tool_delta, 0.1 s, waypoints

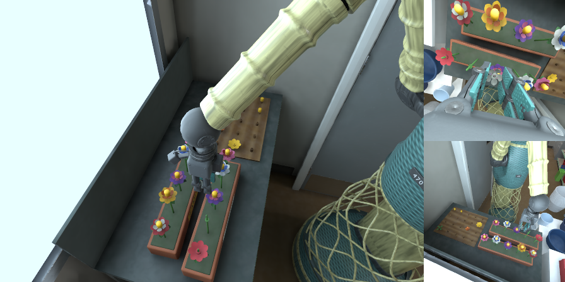R -31 635 367, 0 100 0, 27 0 96, 27. Base. Camera 912, -1 78 63, 100 2 0

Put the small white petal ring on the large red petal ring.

R498470501500500499497 B500500500
